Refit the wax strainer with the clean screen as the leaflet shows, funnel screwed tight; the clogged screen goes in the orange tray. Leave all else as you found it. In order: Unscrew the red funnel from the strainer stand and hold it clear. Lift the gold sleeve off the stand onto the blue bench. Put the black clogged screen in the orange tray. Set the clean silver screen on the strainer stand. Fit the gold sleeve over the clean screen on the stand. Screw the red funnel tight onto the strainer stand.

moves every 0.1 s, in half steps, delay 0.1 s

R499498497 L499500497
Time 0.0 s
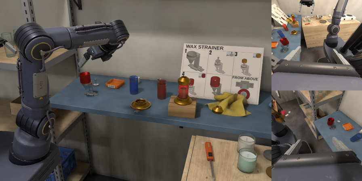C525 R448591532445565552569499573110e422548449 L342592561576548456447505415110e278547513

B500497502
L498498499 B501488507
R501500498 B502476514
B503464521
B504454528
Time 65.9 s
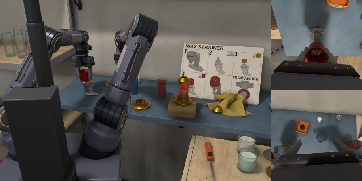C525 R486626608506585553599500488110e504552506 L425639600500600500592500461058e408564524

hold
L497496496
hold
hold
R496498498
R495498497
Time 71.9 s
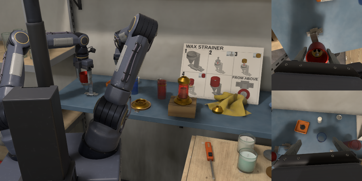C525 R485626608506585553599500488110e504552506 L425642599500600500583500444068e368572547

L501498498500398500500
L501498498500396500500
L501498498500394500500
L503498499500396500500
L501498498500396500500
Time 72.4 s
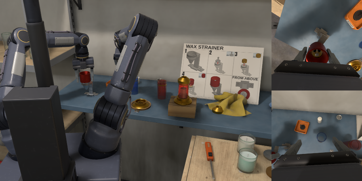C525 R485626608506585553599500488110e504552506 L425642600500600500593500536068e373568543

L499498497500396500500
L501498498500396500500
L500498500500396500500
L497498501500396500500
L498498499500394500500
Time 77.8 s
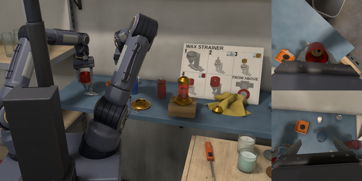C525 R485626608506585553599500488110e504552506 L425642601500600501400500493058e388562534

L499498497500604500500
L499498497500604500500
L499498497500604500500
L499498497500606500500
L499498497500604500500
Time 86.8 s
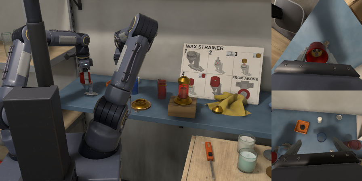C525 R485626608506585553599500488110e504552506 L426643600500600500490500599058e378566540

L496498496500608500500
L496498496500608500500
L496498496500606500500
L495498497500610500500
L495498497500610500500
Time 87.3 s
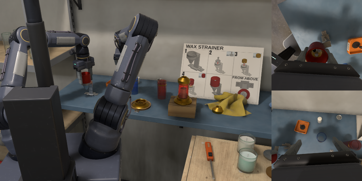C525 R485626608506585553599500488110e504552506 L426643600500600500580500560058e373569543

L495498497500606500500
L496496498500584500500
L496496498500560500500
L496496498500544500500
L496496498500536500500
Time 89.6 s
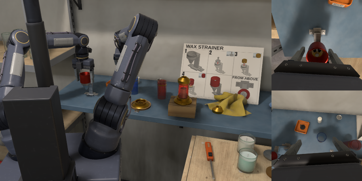C525 R485626608506585552599500488110e504552506 L425642600500600500593500463089e368571546

L497444496503500499505
L488438492505500498500
L477442484510500498506
L462452477518500496500
L448464470526500493506
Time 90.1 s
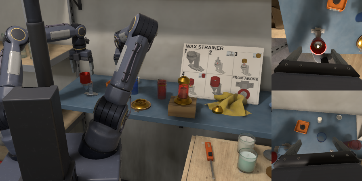C525 R485626608506585552599500488110e504552506 L422627597501600506593501463103e362563538

L440472463529500492500
L437474460531500491500
L439476461531500491500
L442478464529500492500
L458482472521500495500
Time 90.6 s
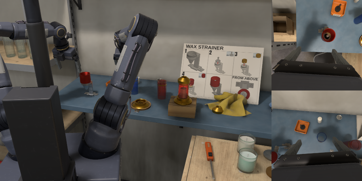C525 R485625608506585552599500488110e504552506 L406620588509594534593504464109e344551510

L471488481513500497500
L485492490507500499500
L494496495
hold
hold
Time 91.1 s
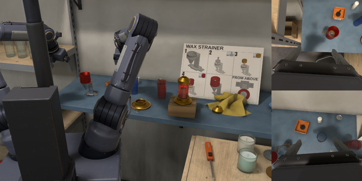C525 R485626608506585552599500488110e504552506 L400618585511590543593505464109e342549502

hold
hold
hold
hold
hold
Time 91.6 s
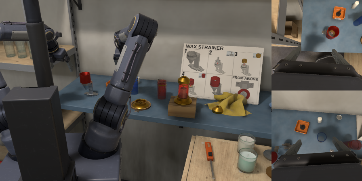C525 R485626608506585553599500488110e504552506 L400618585511590542593505464109e342549503

hold
hold
hold
hold
hold
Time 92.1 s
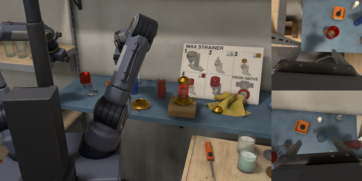C525 R485626608506585553599500488110e504552506 L400618585511590542593505464109e342549503

done
